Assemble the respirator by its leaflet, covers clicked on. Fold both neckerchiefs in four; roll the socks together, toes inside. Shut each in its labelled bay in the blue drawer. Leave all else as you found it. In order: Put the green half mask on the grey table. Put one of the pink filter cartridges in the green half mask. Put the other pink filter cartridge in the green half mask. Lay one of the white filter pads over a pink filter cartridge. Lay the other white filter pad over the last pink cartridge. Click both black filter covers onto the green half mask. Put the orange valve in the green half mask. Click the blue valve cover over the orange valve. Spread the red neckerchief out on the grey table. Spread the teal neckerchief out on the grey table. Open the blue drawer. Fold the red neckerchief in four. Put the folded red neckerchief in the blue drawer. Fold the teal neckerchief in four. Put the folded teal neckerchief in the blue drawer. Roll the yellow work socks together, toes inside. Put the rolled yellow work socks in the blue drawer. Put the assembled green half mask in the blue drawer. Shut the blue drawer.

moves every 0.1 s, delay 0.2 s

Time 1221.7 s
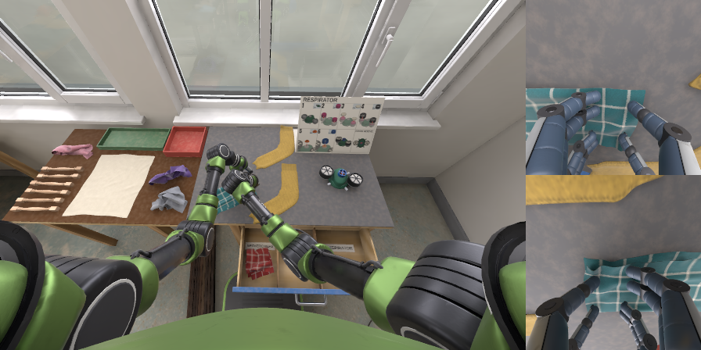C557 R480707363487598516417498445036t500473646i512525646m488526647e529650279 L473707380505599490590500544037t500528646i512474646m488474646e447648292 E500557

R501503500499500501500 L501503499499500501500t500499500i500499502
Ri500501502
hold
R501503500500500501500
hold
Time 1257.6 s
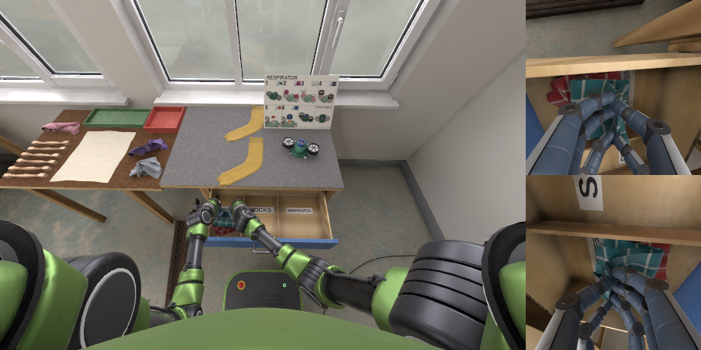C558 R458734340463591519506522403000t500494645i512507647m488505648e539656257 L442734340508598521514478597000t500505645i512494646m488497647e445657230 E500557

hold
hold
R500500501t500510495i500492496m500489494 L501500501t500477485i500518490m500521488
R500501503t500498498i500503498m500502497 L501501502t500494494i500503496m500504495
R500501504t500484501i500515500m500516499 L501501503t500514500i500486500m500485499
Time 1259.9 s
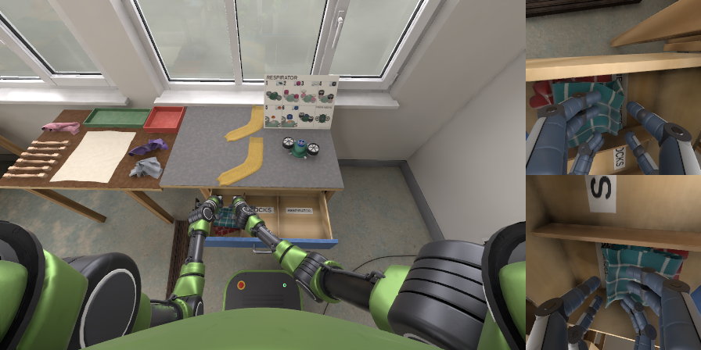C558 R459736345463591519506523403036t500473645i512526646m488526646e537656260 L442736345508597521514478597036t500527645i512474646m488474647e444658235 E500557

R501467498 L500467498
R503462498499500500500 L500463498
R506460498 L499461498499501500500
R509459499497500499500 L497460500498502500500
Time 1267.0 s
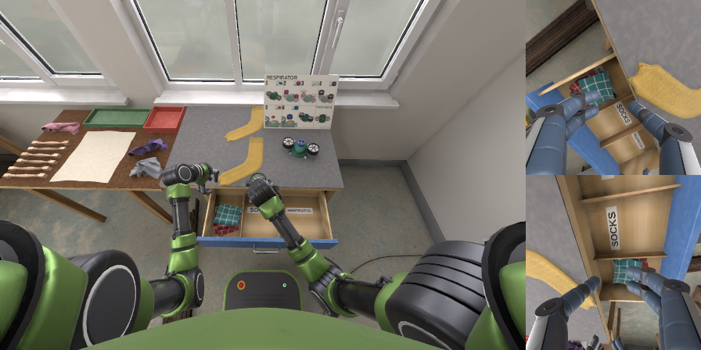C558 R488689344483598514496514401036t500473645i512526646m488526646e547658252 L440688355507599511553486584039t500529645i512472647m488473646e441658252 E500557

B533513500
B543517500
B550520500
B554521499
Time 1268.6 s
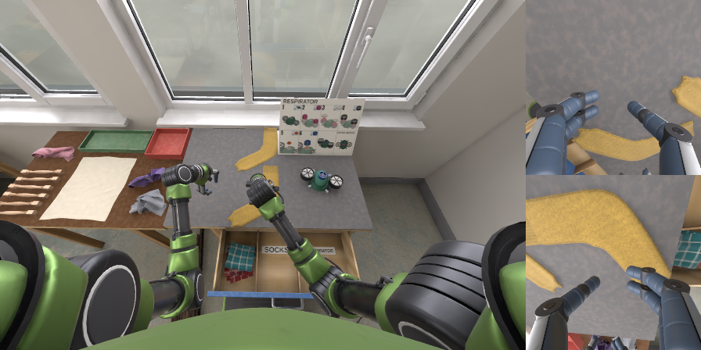C557 R488686346483597514496514401036t500473645i512526646m488526646e547656254 L440685357507599512553486583039t500529645i512472647m488473646e441656254 E500557

hold
hold
hold
hold
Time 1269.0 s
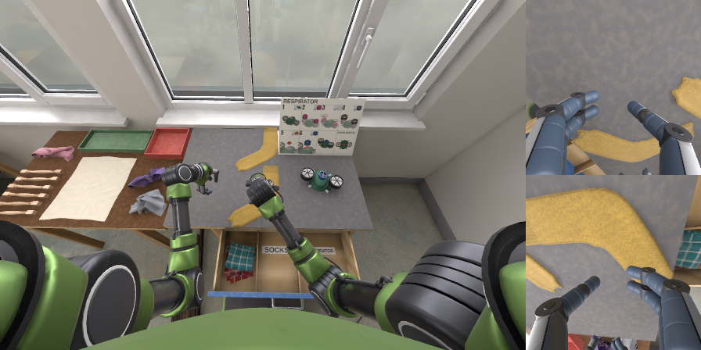C557 R488687343483598514495513401036t500473645i512526646m488526646e547656250 L439686354508599511554487583039t500529645i512472647m488473646e441657251 E500557

hold
hold
R510498499500501500500 L505500507500502501500t500499500i500501500
R521497498501502501500 L511500516499505501500t500495499i500504499m500503500
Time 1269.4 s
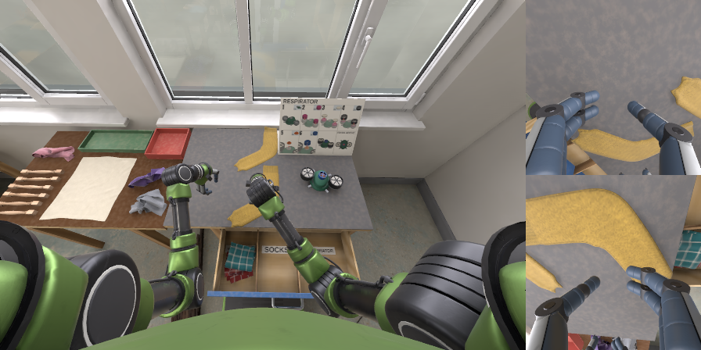C558 R485689342483598514496513401036t500473645i512526646m488526646e545659251 L436688353507599511553487584039t500529645i512472647m488473646e439659250 E500557

R534496496501504501500 L518501526498508502500t500498500i500502500m500502500
R543495496501505502500 L523501533498510502500t500495499i500504499m500504499
R549494496501506502500 L526502539498512502500t500501500i500499500m500500501
R552493496501506502500 L527502542498513502500i500499500m500499500
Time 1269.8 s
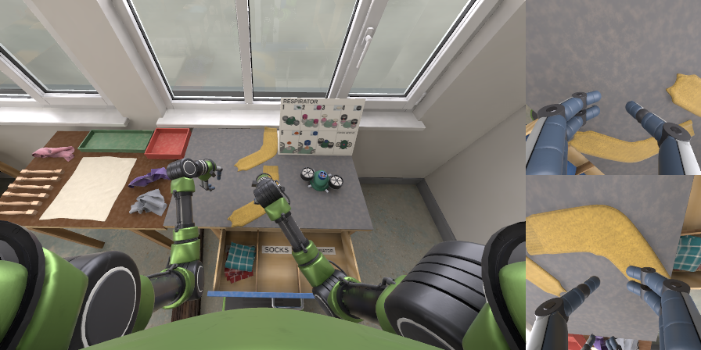C558 R494688342482597515492514401036t500473645i512526646m488526646e549659246 L441689360506599509559489580033t500525645i512475646m488475646e438658259 E500557

R553493496502506502500 L528502543497513502500
R554493495502506501500 L528502543497513503500
R554493495502507501500 L529503542498513503500
R554493495501507501500 L529506542498512502500
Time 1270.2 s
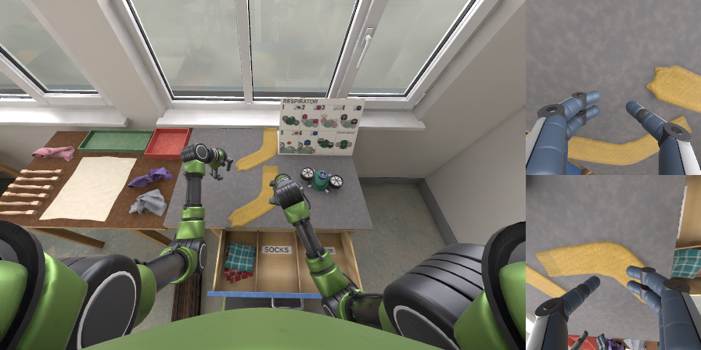C557 R515684345481596518484515402036t500473645i512526646m488526646e555656241 L454688380505600504572494570035t500526645i512474646m488474646e442650280 E500557

R554493495501507502500 L529511540499510502500
R553494496501506502500 L529515537499508502500
R549494496502506501500 L527518532499507502500
R544494496502505501500 L524518528499505502500
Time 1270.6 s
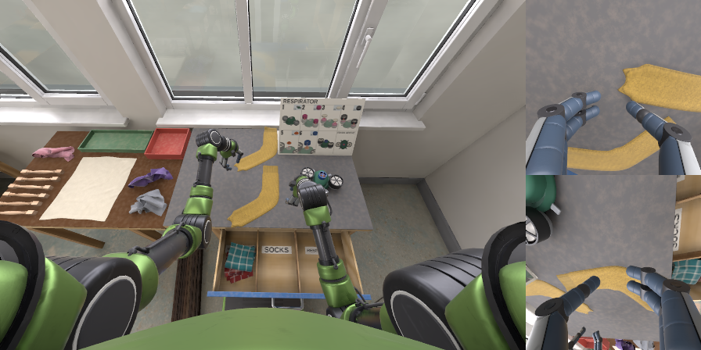C557 R533681343480596521476516404036t500473645i512526646m488526646e555656233 L463691394502600501580498560035t500527645i512474646m488474646e445642296 E500557

R535495496501504501500 L520515522500504501500
R527496497501503500500 L515511516500502501500
R516498498 L509507509
hold
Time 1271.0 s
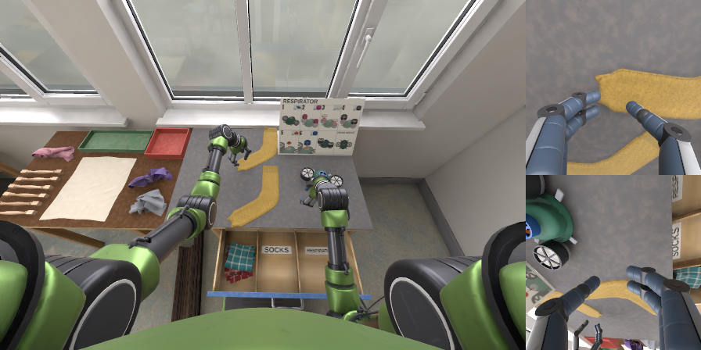C557 R549680340479595523472517406036t500473645i512526646m488526646e556656228 L473698399500600499583500556035t500527645i512474646m488474646e451635304 E500557

R502499499500501500500
hold
hold
hold
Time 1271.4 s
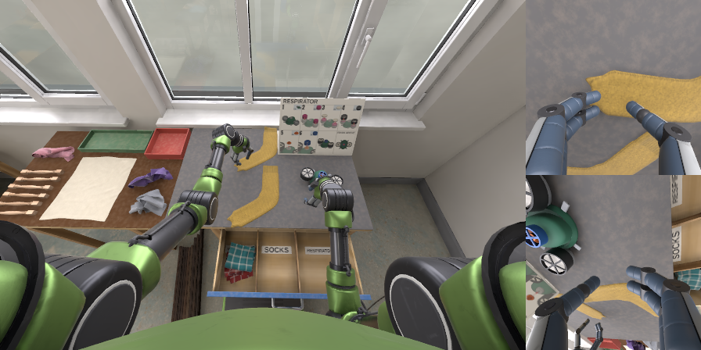C557 R551680340480595524471517406036t500473645i512526646m488526646e556656228 L474699400500600500583501556035t500527645i512474646m488474646e451634305 E500557

hold
hold
R499500499 L499499499
hold
L499499500500501500500
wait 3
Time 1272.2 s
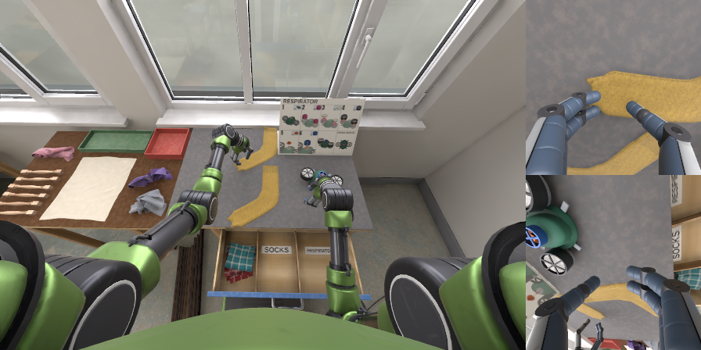C557 R551680340480595524471517406036t500473645i512526646m488526646e556656228 L473699401500600500583500556035t500527645i512474646m488474646e451634305 E500557

L500504499500501500500
L500509498501502499500
L501513498501504499500
L500514498501504499500
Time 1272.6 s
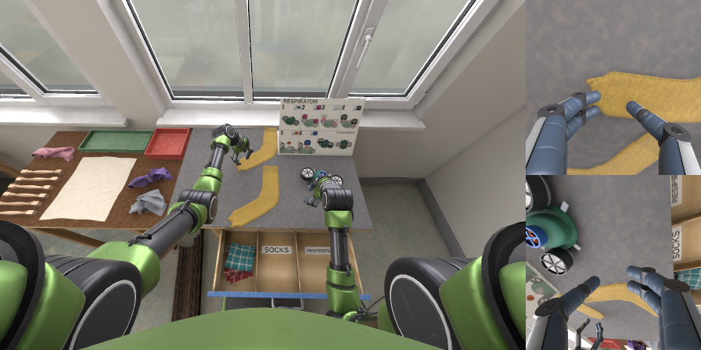C557 R551680340480595524471517406036t500473645i512526646m488526646e556656228 L474701401500600500584500554035t500527645i512474646m488474646e451633306 E500557

L501510499
L500505499
hold
hold
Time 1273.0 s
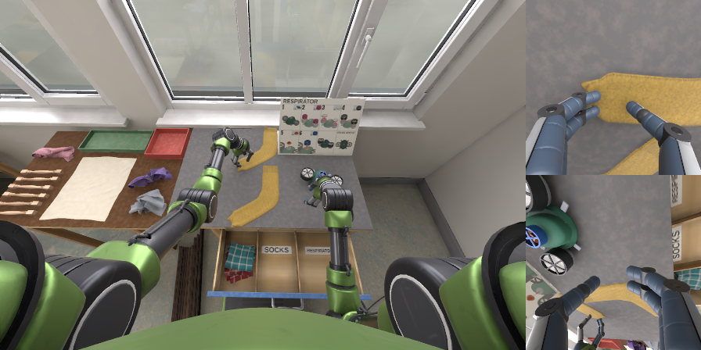C557 R551680340480595524471517406036t500473645i512526646m488526646e556656228 L474704401501600501586499552035t500527645i512474646m488474646e451633306 E500557

hold
L500500499
L500502499
L500503499
L500503499
L500503499
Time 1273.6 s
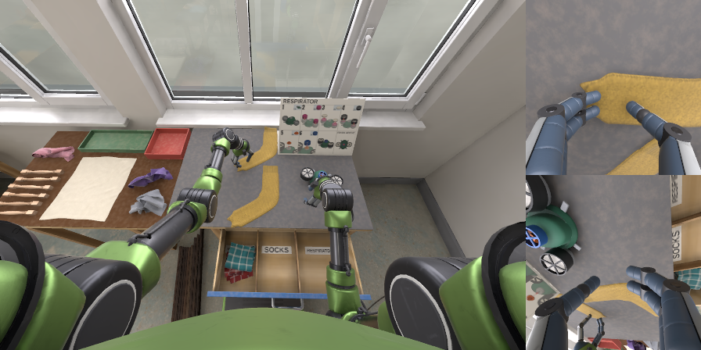C557 R551680340480595524471517406036t500473645i512526646m488526646e556656228 L474705401501600501586499552035t500527645i512474646m488474646e451633306 E500557

L500503499
L500503499
L500503499
hold
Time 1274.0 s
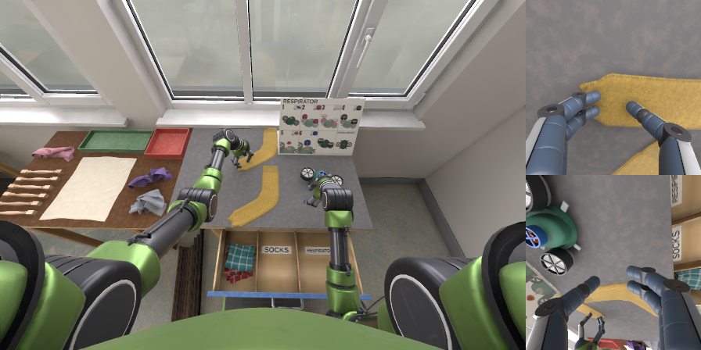C557 R551680340480595524471517406036t500473645i512526646m488526646e556656228 L474706401501600501586499552035t500527645i512474646m488474646e451632307 E500557

hold
Lt500501501m500500501
hold
hold
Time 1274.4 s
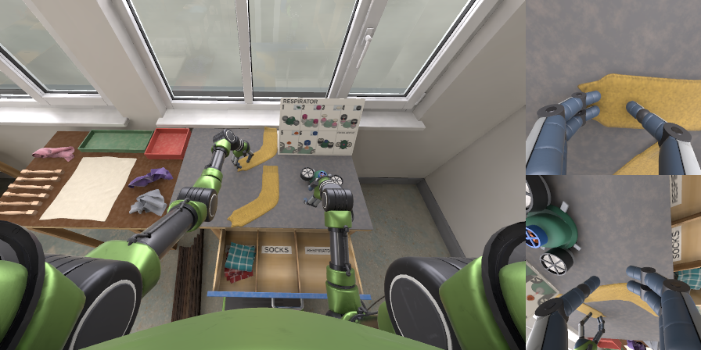C557 R548680343480595524470517406036t500473645i512526646m488526646e553655230 L472706404501600501586499551035t500527646i512474646m488474647e448632310 E500557

Lt500495500i500504500m500505500
L500502499
Lt500495500i500504500m500505500
Lt500495500i500504500m500505500
Lt500495500i500504500
L499503498t500495500i500504500m500504500
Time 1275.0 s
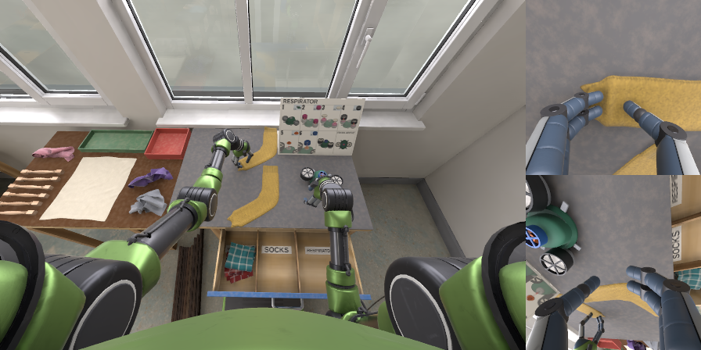C557 R548680343480595524470517406036t500473645i512526646m488526646e553655230 L472706404501600501586499551026t500522646i512479646m488479646e448632310 E500557

Lt500495500i500504500m500504500
Lt500495500i500504500m500504500
Lt500495500i500504500m500504500
Lt500495500i500504500m500504500
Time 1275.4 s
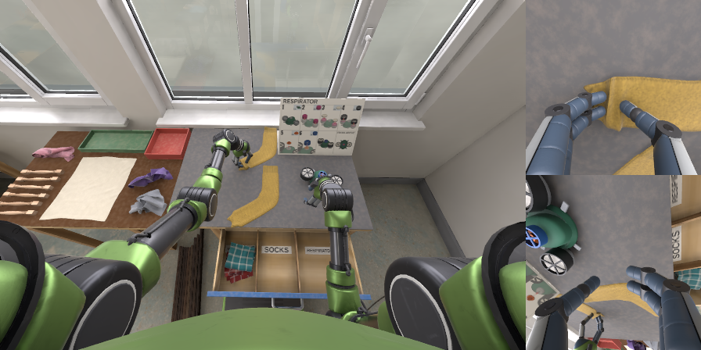C557 R548680343480595524470517406036t500473645i512526646m488526646e553655230 L472706404501600501586499551015t500516645i512483646m488484646e448632310 E500557

Lt500495500i500504500m500504500
Lt500495500
Lt500496500i500504500m500504500
Lt500496501
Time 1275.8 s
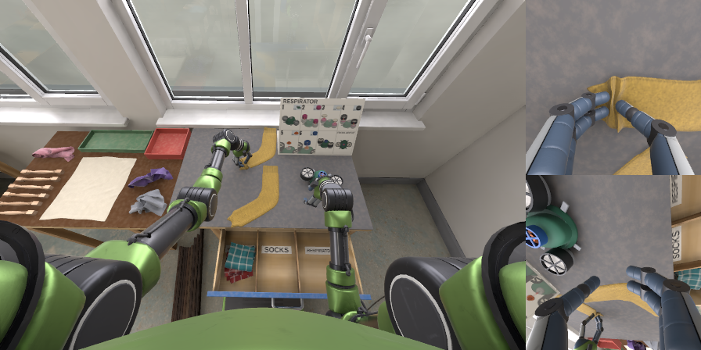C557 R548680343480595524470517406036t500473645i512526646m488526646e553655230 L472706404501600501586499551006t500510645i512487646m488488646e448632310 E500557

Lt500496501i500504501m500504501
Lt500495500i500504500
Lt500501500i500505500m500504500
Li500506500m500506500
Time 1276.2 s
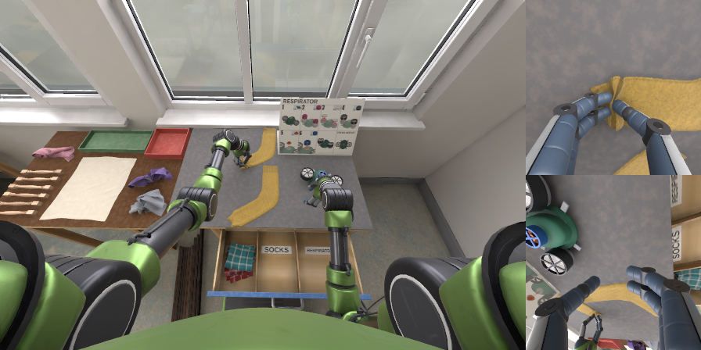C557 R548680343480595524470517406036t500473645i512526646m488526646e553655230 L472706404501600501586499551000t500506646i512490647m488491647e448632310 E500557

hold
Li500506500m500506500
Li500507499m500506499
L501503498t500493497i500505497m500505497
Lt500484492i500511494m500511494
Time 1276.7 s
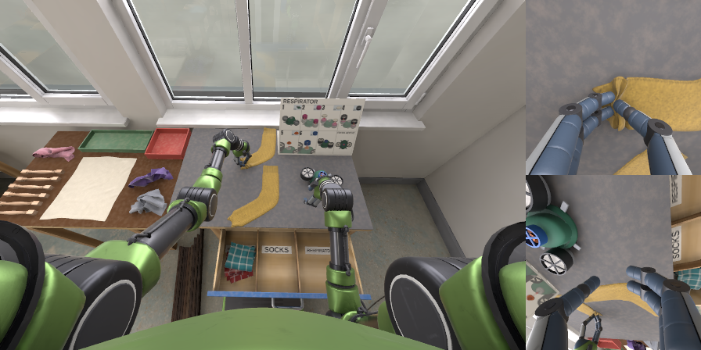C557 R548680343480595524470517406036t500473645i512526646m488526646e553655230 L471705404501600501586499551000t500509646i512495648m488496647e448632310 E500557

Lt500476487i500517491m500517491
L500502498t500475486i500519490m500519490
hold
Lt500477487
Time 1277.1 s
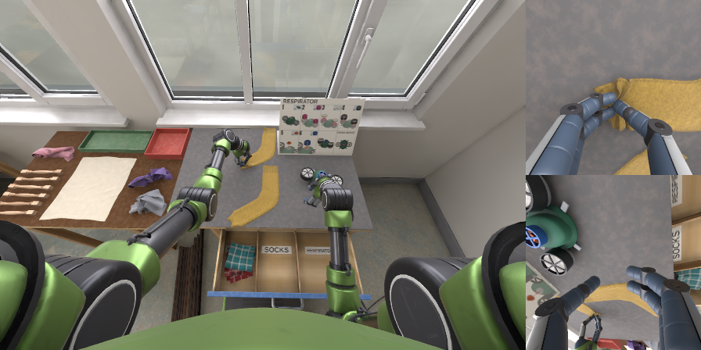C557 R548680343480595524470517406036t500473645i512526646m488526646e553655230 L472706404501600501586499551000t500507645i512496646m488496646e448632310 E500557

L500502498
L500503498
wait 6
L500502498
hold
L500503498
hold
hold
hold
hold
L501497498
L502491498
L504484500
L505477501500501501500
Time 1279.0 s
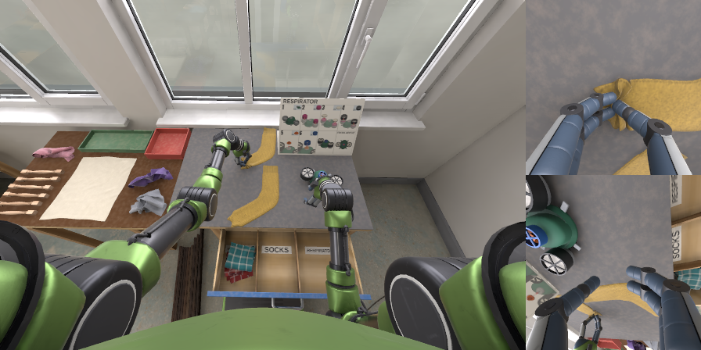C557 R548680343480595524470517406036t500473645i512526646m488526646e553655230 L472705404501600501586499551000t500507645i512496646m488496646e448632310 E500557

L506473500
L507471500
L509471500
L510472500500499499500
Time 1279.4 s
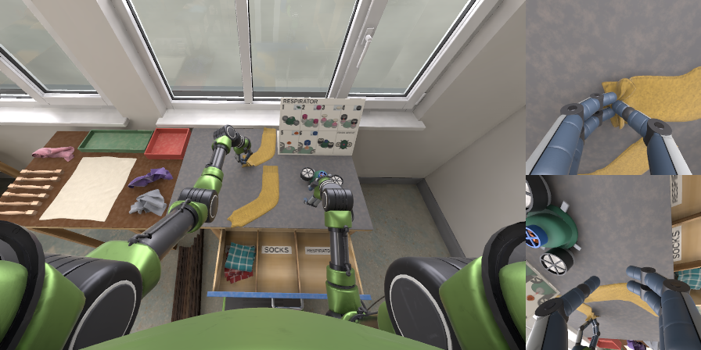C557 R551680340480595524471517406036t500473645i512526646m488526646e556656228 L476699401500600501586500551000t500507645i512496646m488496646e452633306 E500557

L512472500
L513473499500498499500
L515473499500498499500
L515473499501498498500
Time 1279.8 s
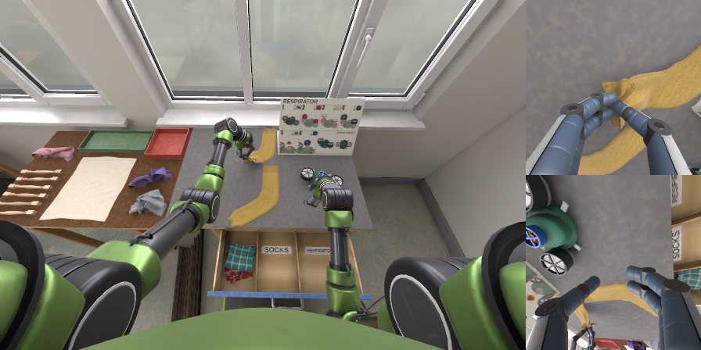C557 R551680340480595524471517406036t500473645i512526646m488526646e556656228 L479689402501600501586499552000t500507645i512496646m488496646e454633306 E500557

L515473499
L514474498501499498500
L514474497501498498500
L514474497501498498500
